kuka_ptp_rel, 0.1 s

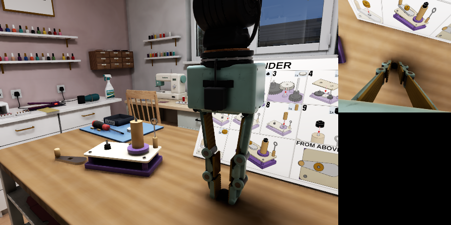R joints 18 40 127 -1 13 -14, 598 -188 24, 0 0 -100, -7 -100 0, 26. Torso joints 160. Base. Camera 208 -296 270, 84 49 -22, 50 -87 -4

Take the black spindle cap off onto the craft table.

GRIP(36.0)
